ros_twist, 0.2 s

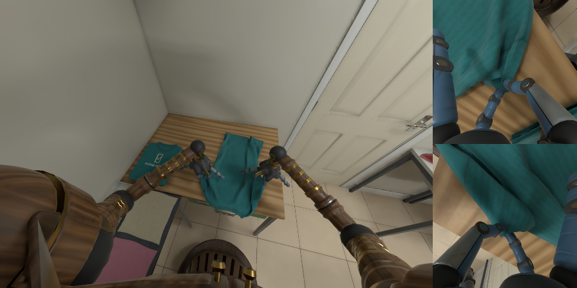R 600 -211 831, 0 0 -100, 99 -13 0, 3, tips 0 -10 178, 146 0 157, 0 13 179, -143 0 160. L 567 199 829, 0 0 -100, -100 5 0, 1, tips 0 9 178, 144 0 159, 0 -12 178, -146 0 157. Base. Head 11 49. Camera 113 14 1695, 64 12 -76, 18 -98 0

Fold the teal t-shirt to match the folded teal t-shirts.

right_twist: {linear: {x: -0.005, y: -0.023, z: 0.033}, angular: {x: 0.00, y: 0.00, z: 0.00}}
right_gripper: {position: 0.000}
right_thumb: {thumb_x: 0.000, thumb_y: 0.000, thumb_z: 0.000}
right_index: {index_x: 0.000, index_y: 0.000, index_z: 0.000}
right_middle: {middle_x: 0.000, middle_y: 0.000, middle_z: 0.000}
right_ring: {ring_x: 0.000, ring_y: 0.000, ring_z: 0.000}
left_twist: {linear: {x: -0.001, y: 0.028, z: 0.036}, angular: {x: 0.00, y: 0.00, z: 0.00}}
left_gripper: {position: 0.000}
left_thumb: {thumb_x: 0.000, thumb_y: 0.000, thumb_z: 0.000}
left_index: {index_x: 0.000, index_y: 0.000, index_z: 0.000}
left_middle: {middle_x: 0.000, middle_y: 0.000, middle_z: 0.000}
left_ring: {ring_x: 0.000, ring_y: 0.000, ring_z: 0.000}
cmd_vel: {linear: {x: 0.000, y: 0.000}, angular: {z: 0.00}}
head: {pan: 0.00, tilt: 0.00}
